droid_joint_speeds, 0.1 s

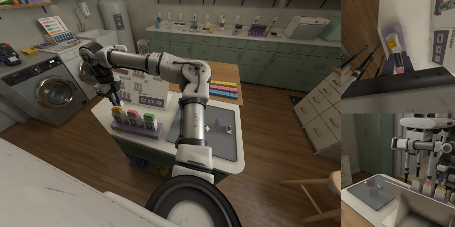R joints -7 109 -85 92 -72 95 5, 545 433 186, 1 -1 -100, 100 10 1, 23. Torso joints 633. Base. Camera 244 29 563, 63 24 -74, 36 -93 0

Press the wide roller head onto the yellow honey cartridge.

[-0.10, 0.00, -0.03, -0.02, -0.01, -0.02, 0.07, 0.89, 0.000, 0.000, 0.000, 0.00]
